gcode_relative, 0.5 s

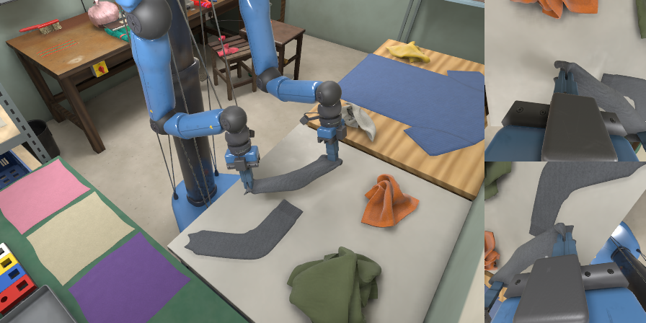R 389 -216 285, 29 -10 -95, -84 -51 -20, 4. L 546 47 284, 30 -10 -95, -5 -99 9, 3. Base. Camera 780 -716 1047, -44 53 -72, 79 61 -3

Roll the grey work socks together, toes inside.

T1 G91 G1 X8.7 Y-67.5 Z-0.8 A0.0 B0.0 C0.0 S0.0
T2 G91 G1 X9.2 Y-68.2 Z0.2 A0.0 B0.0 C0.0 S2.7
